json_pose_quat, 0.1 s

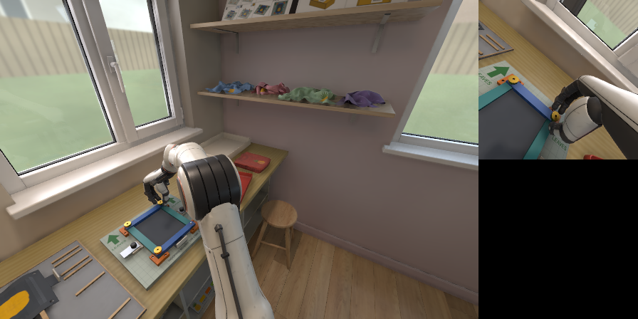R 739 -80 866, 0 0 -100, 93 37 0, 30, tips 21 41 177, 34 92 178, 9 92 178, -14 57 94, -30 56 84. Base. Camera 9 94 1452, 64 -59 -49, -68 -73 0
{"arm": {"position": [0.739, -0.080, 0.866], "rotation": [0.000, -0.561, -0.828, 0.001], "gripper": 0.030, "thumb": [0.021, 0.041, 0.177], "index": [0.034, 0.092, 0.178], "middle": [0.009, 0.092, 0.178], "ring": [-0.014, 0.057, 0.094], "little": [-0.030, 0.056, 0.084]}, "base": [0.000, 0.000, 0.000]}

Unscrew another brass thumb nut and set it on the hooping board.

{"arm": {"position": [0.739, -0.079, 0.868], "rotation": [0.001, -0.565, -0.825, 0.001], "ring": [-0.014, 0.057, 0.093]}}
